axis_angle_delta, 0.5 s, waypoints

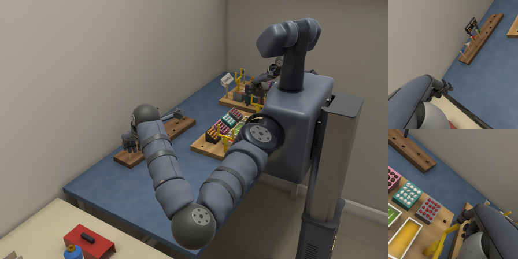R 360 -529 154, 0 0 -100, 100 -3 0, 52, tips 15 1 125, 15 91 126, 6 45 62, -10 43 56, -22 42 51. L 380 329 322, 0 0 -100, -87 50 0, 96, tips 15 9 124, 21 -103 125, 4 -103 125, -12 -104 122, -27 -99 105. Base. Camera -245 1009 976, 46 -71 -53, -85 -52 -3

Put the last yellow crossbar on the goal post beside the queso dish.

right position: 0.0 0.0 0.0; rotation: 0.48 -0.57 -0.67 0.2; gripper: 5.7; thumb: 0.0 -0.4 0.1; index: 0.0 0.3 0.1; middle: 0.0 -0.1 0.1; ring: 0.0 0.0 0.0; little: 0.0 0.0 0.0
left position: 0.1 0.0 0.0; rotation: 0.43 0.20 -0.88 0.6; thumb: 0.0 0.0 0.0; index: 0.0 0.0 0.0; middle: 0.0 0.0 0.0; ring: 0.0 0.0 0.0; little: 0.0 -0.3 -0.2
